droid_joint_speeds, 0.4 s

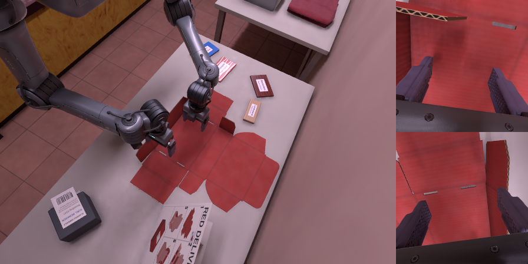R joints -12 3 -10 105 -60 -89 -19, 311 -135 913, 4 0 -100, -100 2 -4, 94. L joints 8 9 -37 79 -52 -75 -4, 349 60 843, 0 1 -100, 100 -1 0, 79. Torso joints 638. Base. Camera 572 -433 1732, -18 45 -87, 85 51 9

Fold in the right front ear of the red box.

[-0.20, 1.20, -0.96, 0.49, 1.12, 0.63, 0.25, 0.39, 0.13, 0.05, -0.28, -0.29, 0.32, 0.29, -0.11, 0.15, -0.001, 0.000, 0.000, 0.000]
